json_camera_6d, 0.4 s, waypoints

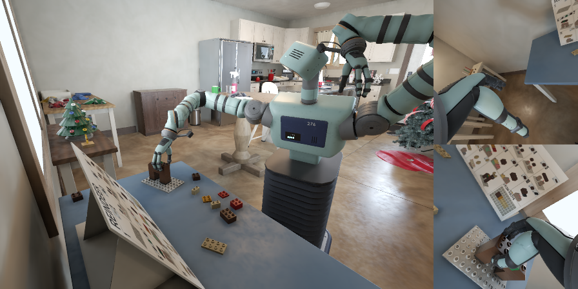R -217 89 835, -2 94 33, -53 27 -80, 38, tips 12 13 105, 21 64 105, 6 64 105. L 392 -156 600, 0 94 34, 2 -34 94, 81, tips 13 10 103, 18 -89 104, 3 -90 105. Base. Camera 1194, 0 -94 -34
{"right": {"position": [-0.217, 0.089, 0.835], "rotation": [0.846, 0.194, -0.497, -0.533, 0.271, -0.801], "gripper": 0.038, "thumb": [0.012, 0.013, 0.105], "index": [0.021, 0.064, 0.105], "middle": [0.006, 0.064, 0.105]}, "left": {"position": [0.392, -0.156, 0.600], "rotation": [-1.000, -0.009, 0.014, 0.016, -0.344, 0.939], "gripper": 0.081, "thumb": [0.013, 0.010, 0.103], "index": [0.018, -0.089, 0.104], "middle": [0.003, -0.090, 0.105]}, "base": [0.000, 0.000, 0.000]}

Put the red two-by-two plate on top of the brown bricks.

{"right": {"position": [-0.216, 0.057, 0.823], "rotation": [0.846, 0.194, -0.497, -0.533, 0.271, -0.802], "gripper": 0.044, "thumb": [0.012, 0.011, 0.105], "index": [0.020, 0.068, 0.105], "middle": [0.006, 0.068, 0.105]}, "left": {"position": [0.392, -0.156, 0.600], "rotation": [-1.000, -0.010, 0.014, 0.016, -0.345, 0.939], "gripper": 0.081, "thumb": [0.013, 0.010, 0.103], "index": [0.018, -0.089, 0.104], "middle": [0.003, -0.090, 0.105]}, "base": [0.000, 0.000, 0.000]}
